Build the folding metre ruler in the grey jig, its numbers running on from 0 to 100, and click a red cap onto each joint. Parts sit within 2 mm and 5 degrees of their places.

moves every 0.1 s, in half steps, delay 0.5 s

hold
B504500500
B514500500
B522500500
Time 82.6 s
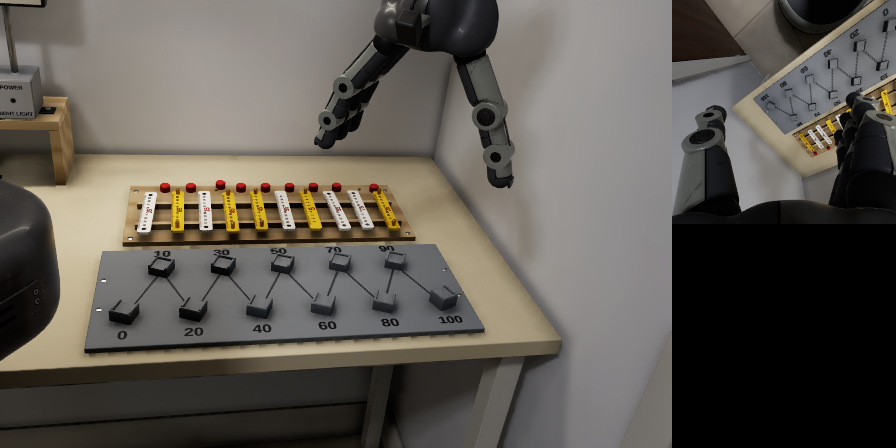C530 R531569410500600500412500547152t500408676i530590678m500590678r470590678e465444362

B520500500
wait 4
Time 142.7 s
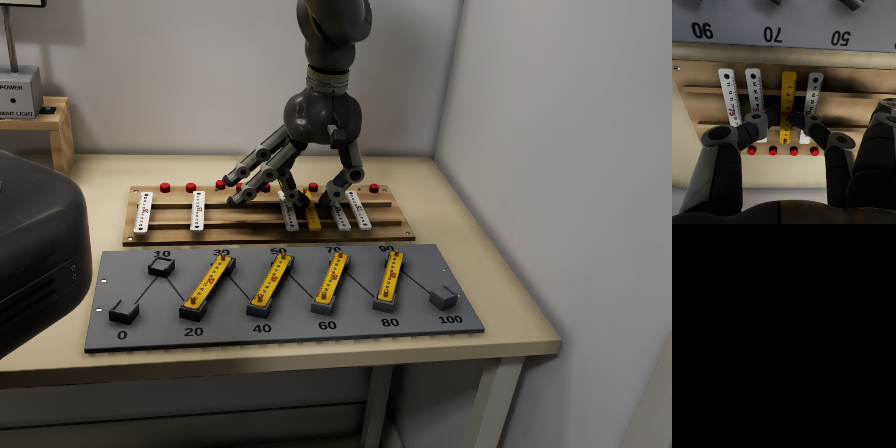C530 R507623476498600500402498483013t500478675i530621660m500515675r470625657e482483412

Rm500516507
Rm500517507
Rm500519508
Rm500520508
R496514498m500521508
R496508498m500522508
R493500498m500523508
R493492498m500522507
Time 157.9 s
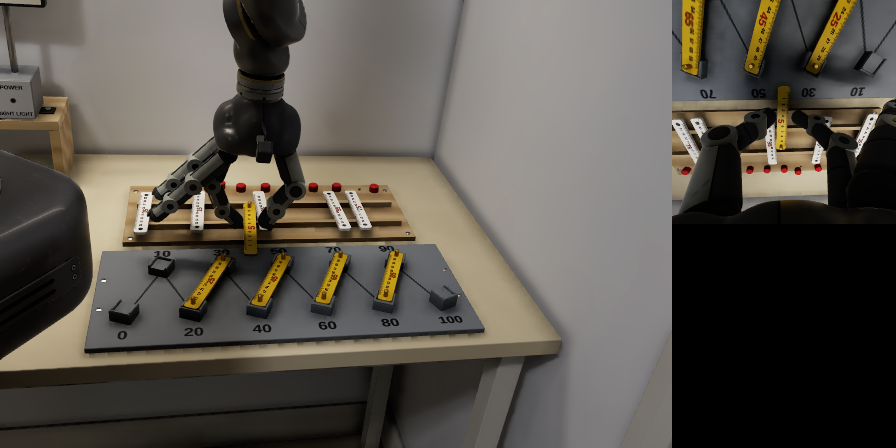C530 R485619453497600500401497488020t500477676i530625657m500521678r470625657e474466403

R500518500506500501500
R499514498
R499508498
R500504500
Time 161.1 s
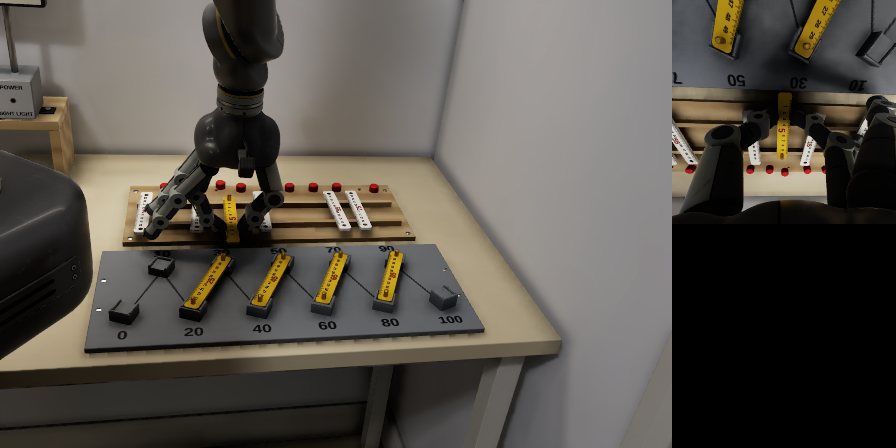C530 R479625458497600504402497482014t500481676i530612667m500518678r470611668e473470408

Rt500503499m500496499r500505497
Rt500501500m500499500r500502499
Rt500499500m500501500r500499500
Rt500498500m500502500
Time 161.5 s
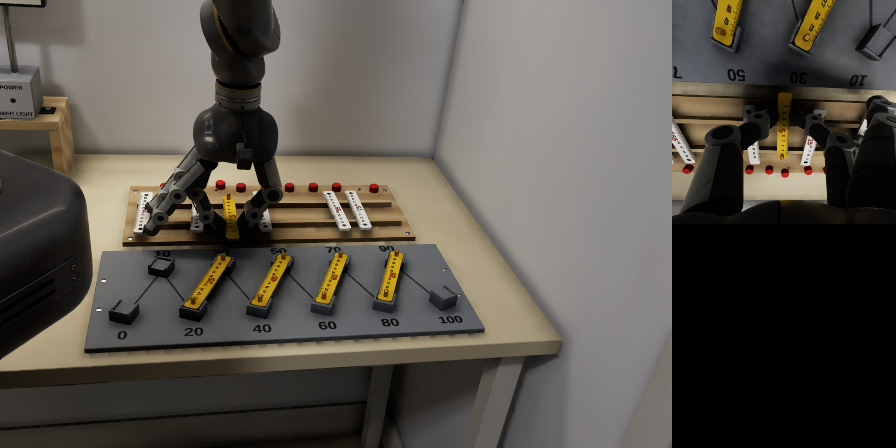C530 R478625459498600500402498482014t500481676i530611668m500518678r470611668e471471409

R500498500t500496500m500503500r500497502
R500496500t500495500m500504500r500497502
R500492500i500504497m500502500r500501500
R498488501i500509493r500510493
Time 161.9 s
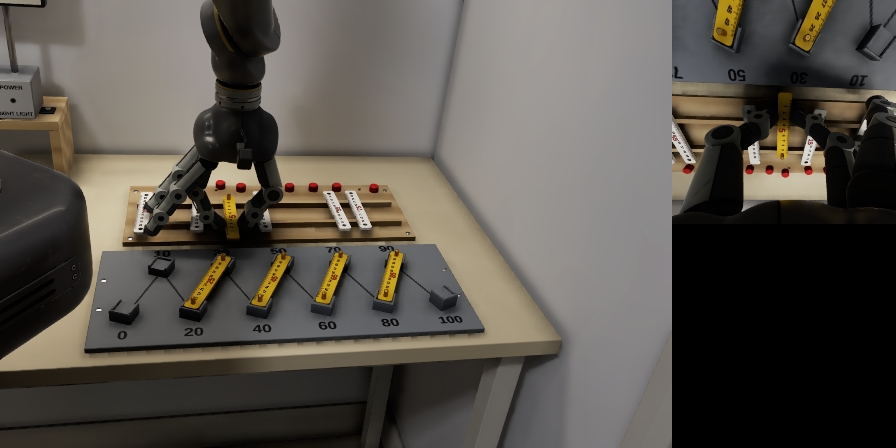C530 R478625459498600500402498482014t500481676i530611668m500518678r470613667e471471409

R496486508i500511492r500512491
R496488514t500500499i500509493r500507494
R496494524i500505495r500505495
R495498532i500503498r500505496
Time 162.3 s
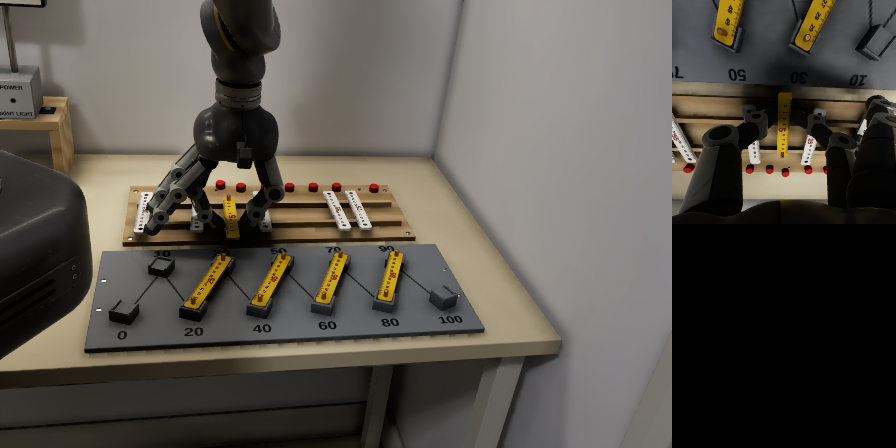C530 R478624459498600500402498482021t500477676i530611668m500521678r470610669e471470409

R495504529
R496508524e492514516
R497512512r500501499e494514515
R499514506e499510508
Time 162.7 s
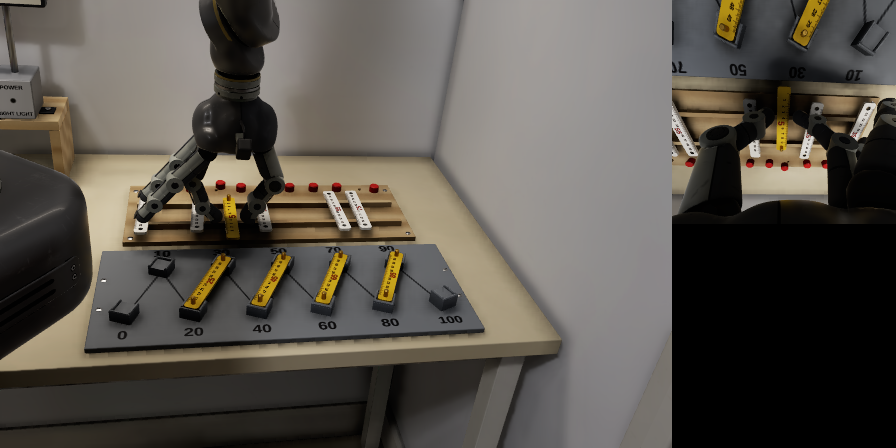C530 R478622461498600500402498482024t500475676i530622660m500522678r470620662e470469408

R500514500e502510506
R500510500e501506504
R500504500e500504503
R500502500e501502502
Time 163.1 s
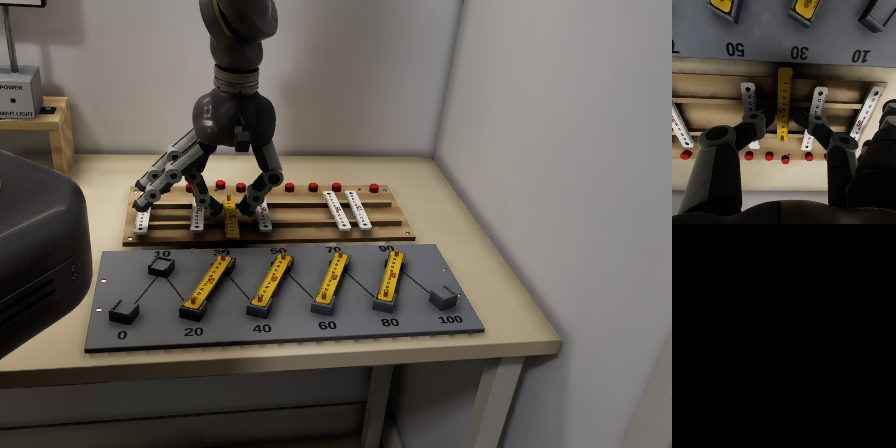C530 R477623467498600500402498482024t500475676i530624657m500522678r470624657e469473412

Re501502502
hold
hold
Rt500504501m500494500
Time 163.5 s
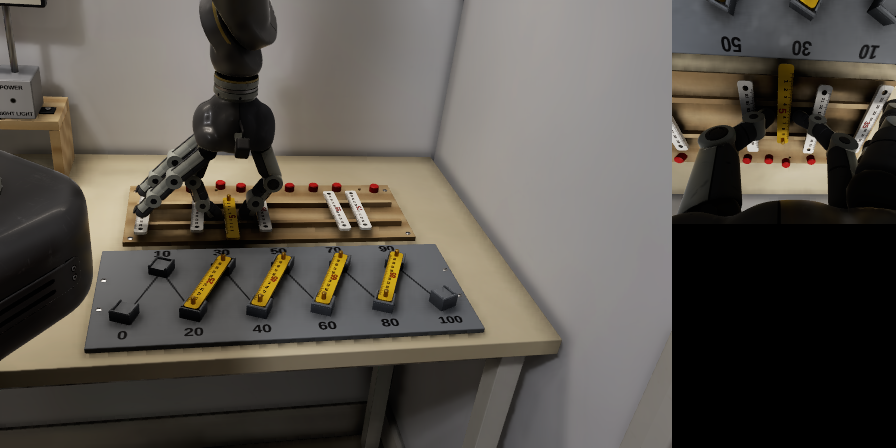C530 R477625468498600500402498482024t500475676i530624657m500522678r470625657e469474413

hold
Rt500504500m500494499
Rt500506500m500494500
Rt500502499m500497499
Rt500504499i500496504m500495498r500495504
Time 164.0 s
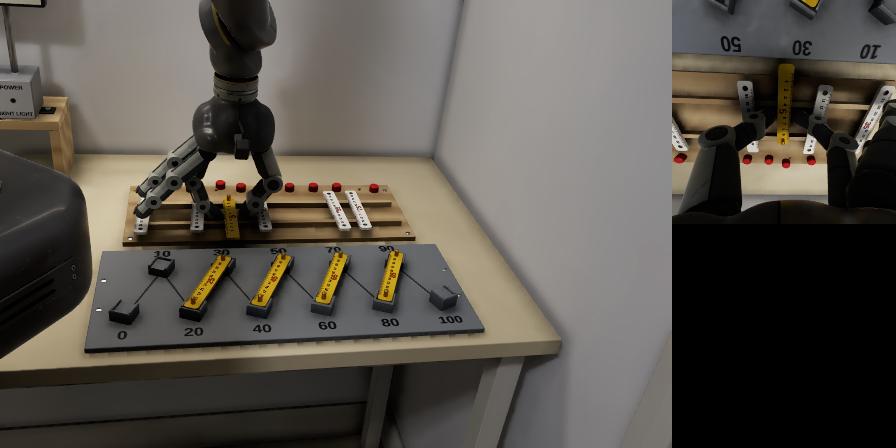C530 R477625468498600500402498482022t500476676i530624657m500521679r470625657e469474413

R498494497i500493506r500493506
R496476495t500505499i500493506m500494498r500493506
R492460483r500493506
R483452460498506501500i500496503r500494505
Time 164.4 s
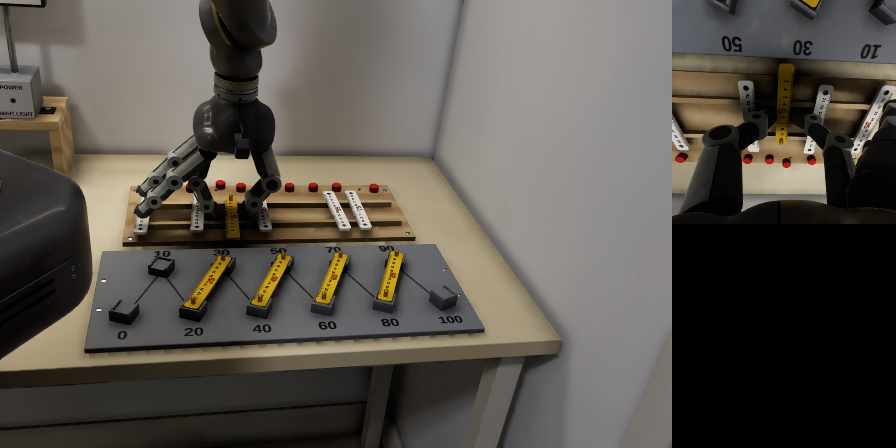C530 R477625468498600500402498482015t500478676i530624657m500517679r470625657e469474413

R473458437498514501500
R464470416500518500500i500497502r500499500
R459484407500522500500i500497502r500501499
R457492404498524501500i500497502r500500499
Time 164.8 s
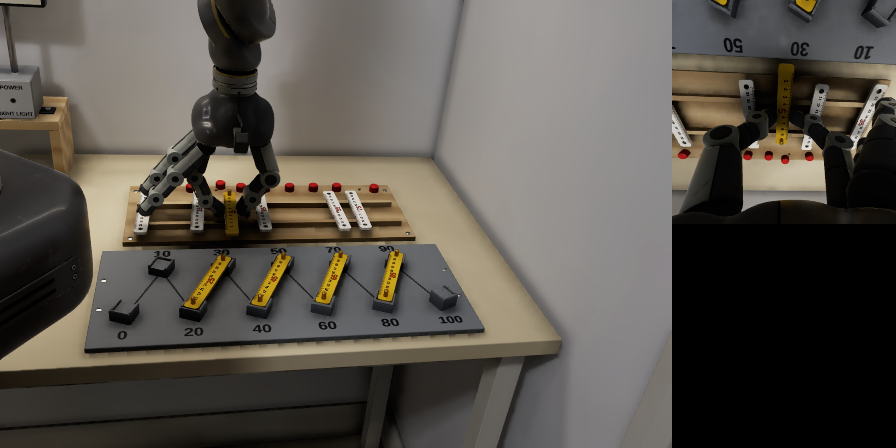C530 R476622467498600500402498482014t500479676i530618663m500516678r470618663e469472412

R455502405498526501500i500497502r500497502
R457510404498526501500
R463518415498524501500
R470524434497522500500
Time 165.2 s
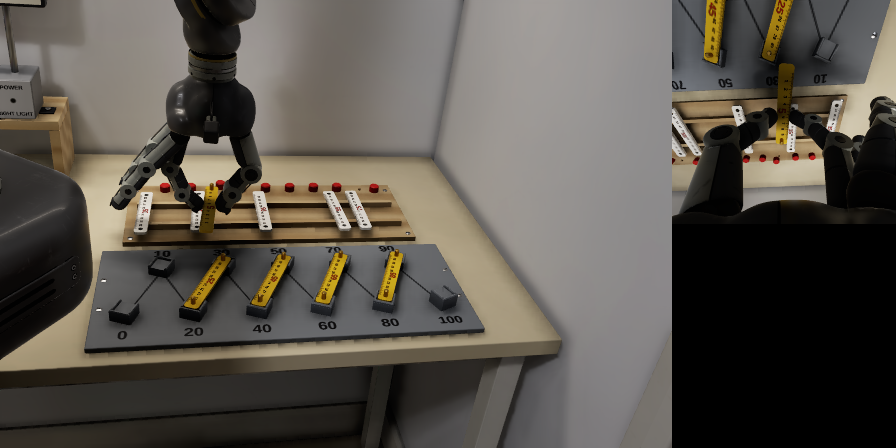C530 R468614449498600501400498496014t500479676i530614666m500516679r470613666e462458401

R481528457497516500500
R490528477
R497522490498502501500
R499512498
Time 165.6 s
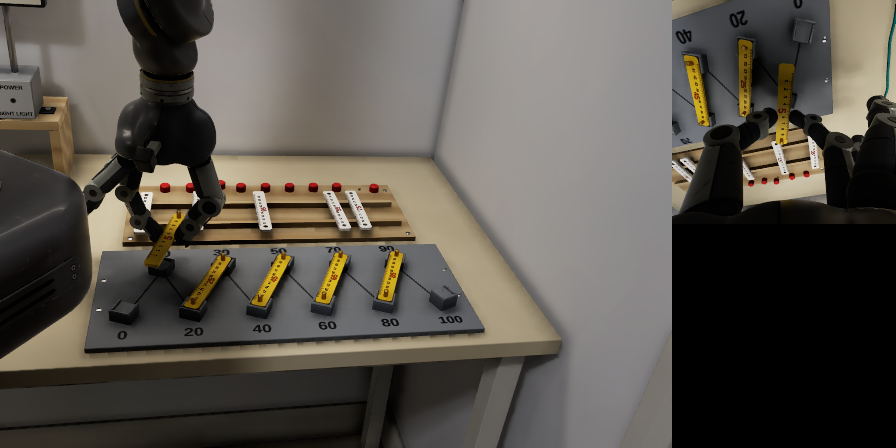C530 R459615429498600501401497515014t500479676i530611667m500516679r470611668e457453396

hold
hold
hold
R500504500502498499500
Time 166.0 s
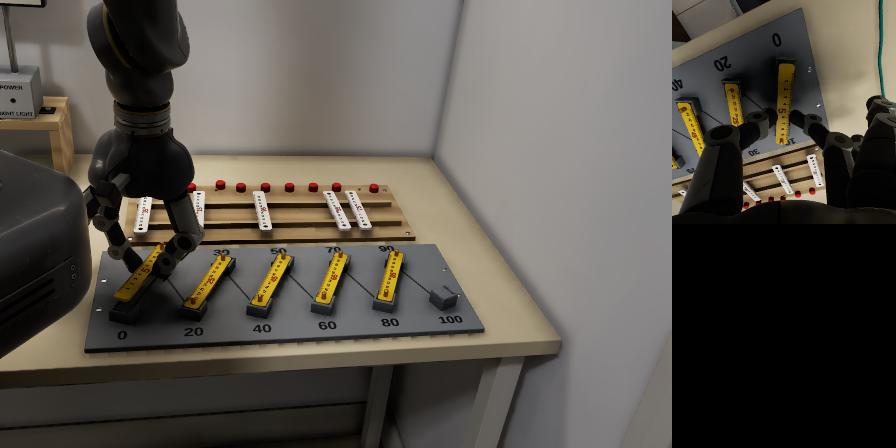C530 R456621422498600500403498523014t500479676i530611667m500516679r470611668e455455399

R499506498
R499508498
R500510500
R500510500
R500508500
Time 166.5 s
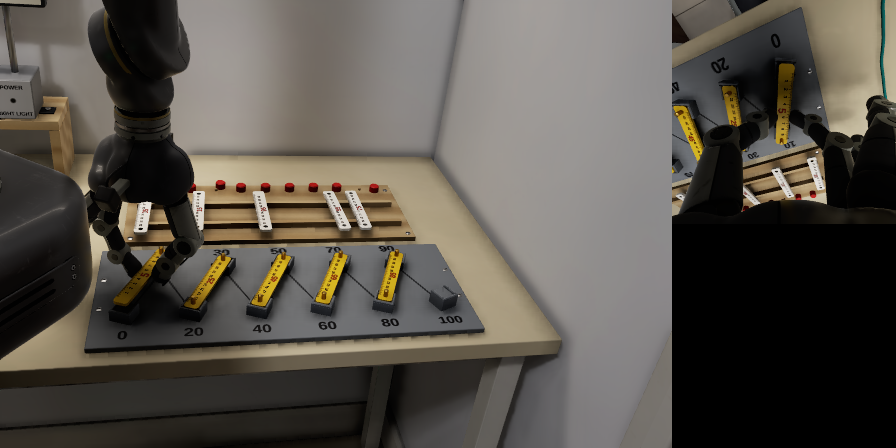C530 R456622423498600500403498523014t500479676i530611667m500516679r470611668e455456401

R500506500
R500504500501498502500
hold
R500502500500500500500
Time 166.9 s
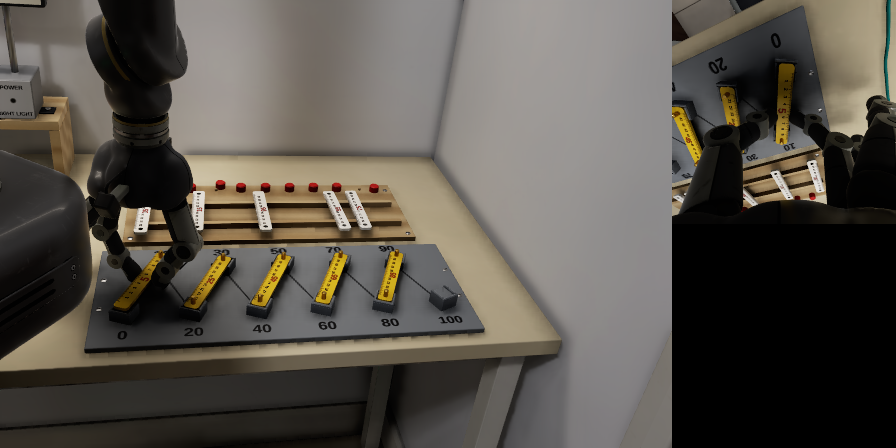C530 R456624422498600501402498522014t500479676i530611667m500516679r470611668e455457402

hold
hold
R500500500t500503499m500495499
Rt500501500m500498500
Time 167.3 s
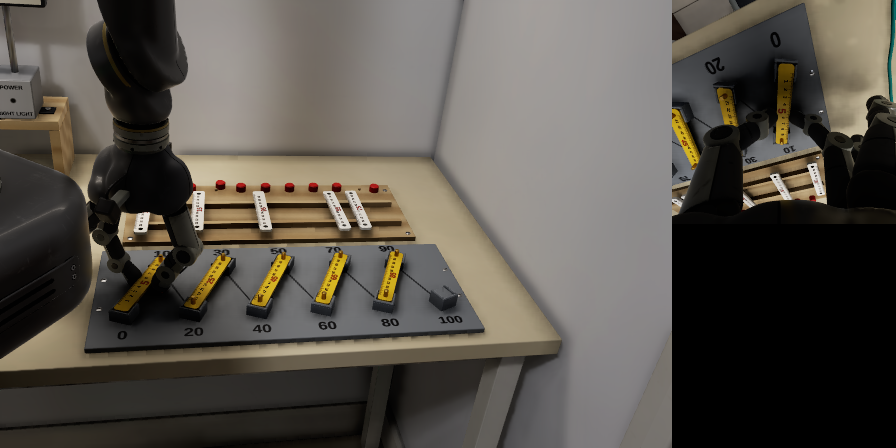C530 R456625422498600501402497522014t500479676i530611667m500516678r470611668e456459403

R500500500t500499500m500501500
Rt500498500m500502500
R500498500t500496500m500503500
R500494500t500495500m500504500
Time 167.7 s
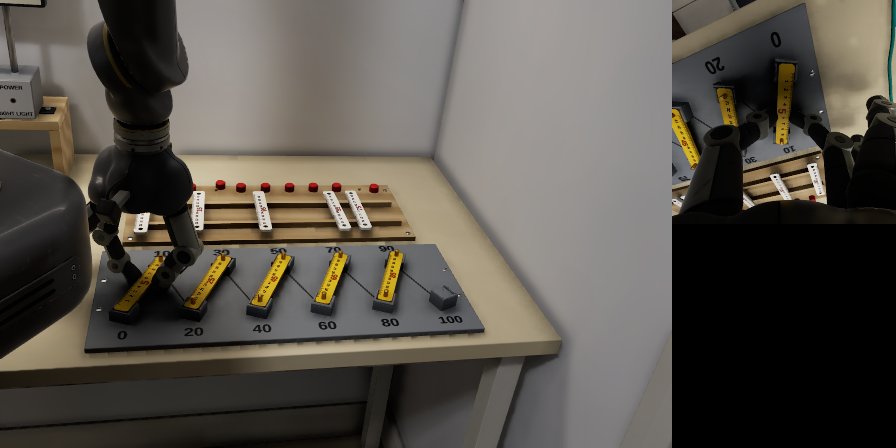C530 R456625422498600501402498522014t500479676i530611667m500517679r470611668e456459404

R501480502i500506495m500505499r500507495
R501466507t500498499i500510493r500510492
R504460527500496500500t500500499i500511492r500511492
R511460552500492500500i500507494r500508494e493482478
R514468576500488500500i500503497
R515480590500482500500i500503497r500502498
R518490596500480500500i500503497
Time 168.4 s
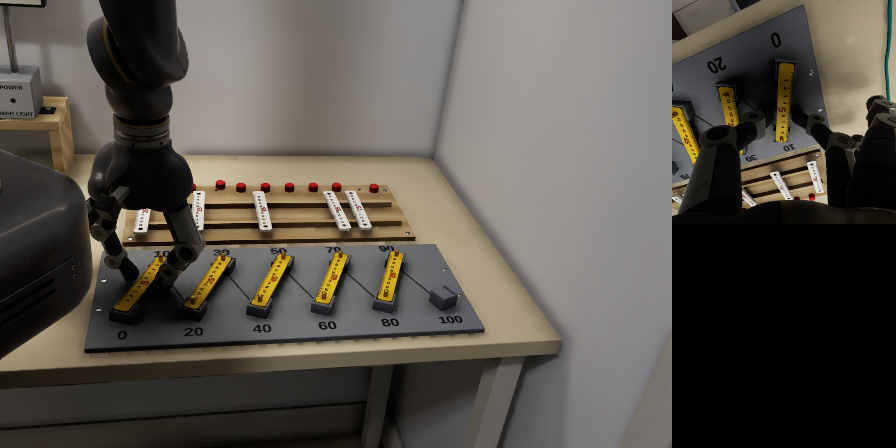C530 R456623423498600501402498522024t500474677i530612667m500521679r470612667e456457401

R518498596500480500500
R518502596500480500500i500503497r500503497
R516506594500480500500i500503497
R514512578500480500500
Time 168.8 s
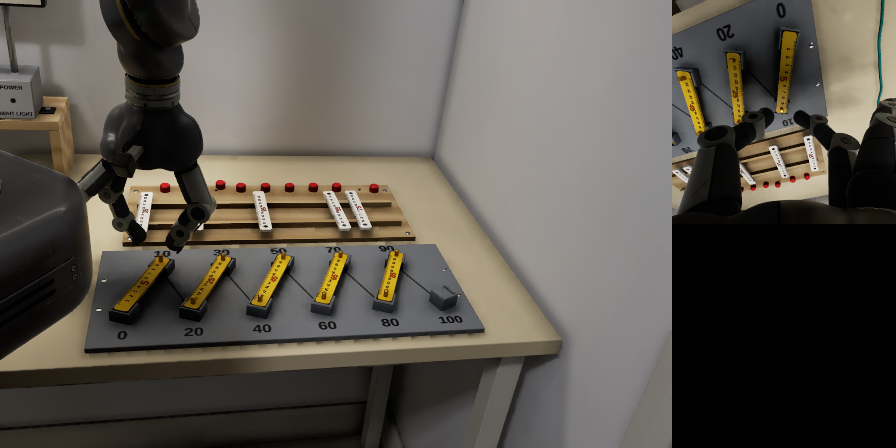C530 R458614436498600501401498514026t500474676i530620661m500524678r470624658e455454398

R512518560502484499500i500503497
R507522535503490500500i500503497
R502520516i500503497
R502514506i500503497
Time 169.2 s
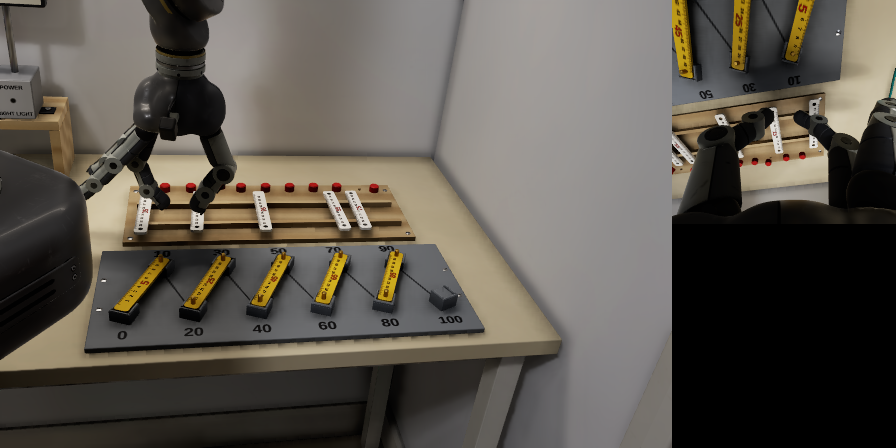C530 R462613454497600500400497500026t500474676i530620661m500524678r470622659e458459404

R500506500502500499500
Ri500505496
R500500500
Ri500506495
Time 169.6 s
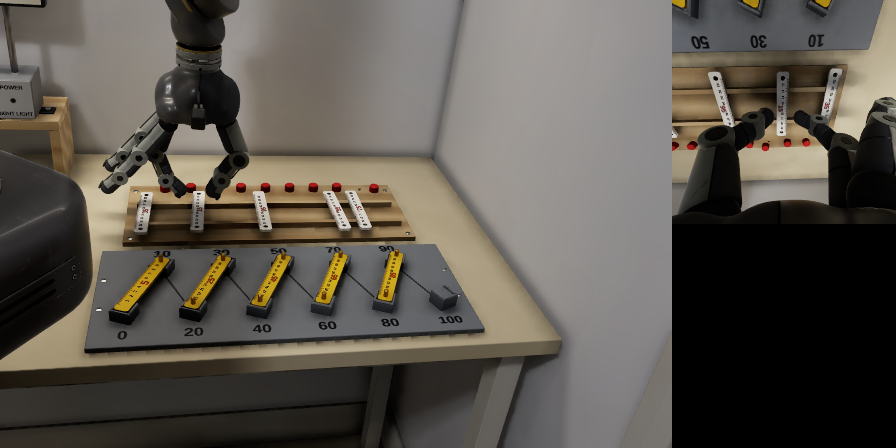C530 R464618468497600499401497488026t500474676i530617663m500524678r470622659e462468411

Ri500505496
Ri500504496
R502504499500498500500i500503497
R502512499
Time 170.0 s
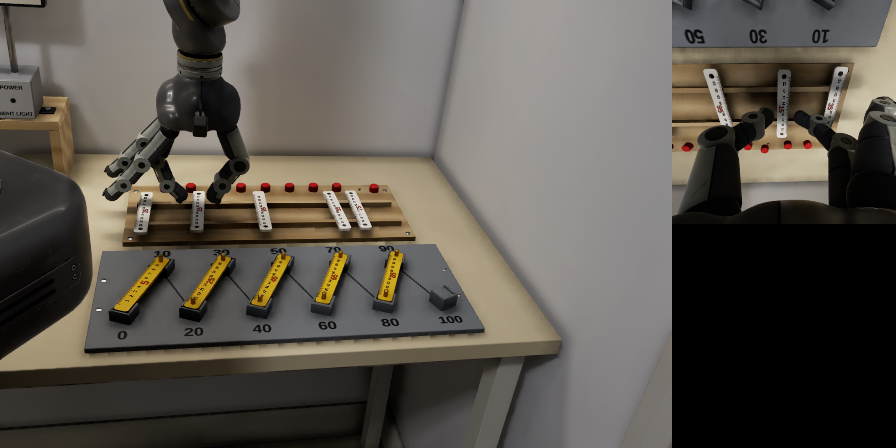C530 R464619469498600500401498488026t500474676i530616664m500524678r470622659e462469412

R500518500
R500520500
R500520500
R500518500
